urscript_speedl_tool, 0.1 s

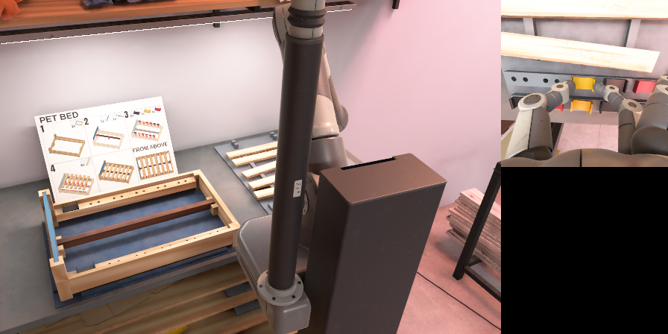R 242 866 1230, -7 99 10, 89 1 45, 31, tips 0 -28 176, 30 125 157, 0 26 178, -30 124 157. Base. Camera 919, 2 54 84, 100 -3 0

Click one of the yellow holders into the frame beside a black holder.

speedl(in_tool([0.000, 0.000, 0.000, 0.00, 0.00, 0.00]), a=5)
rq_move(231)
set_thumb([0.000, 0.022, 0.000])
set_index([0.000, 0.000, 0.000])
set_middle([0.000, 0.042, 0.003])
set_ring([0.000, 0.000, 0.000])
set_base([0.000, 0.000, 0.00])
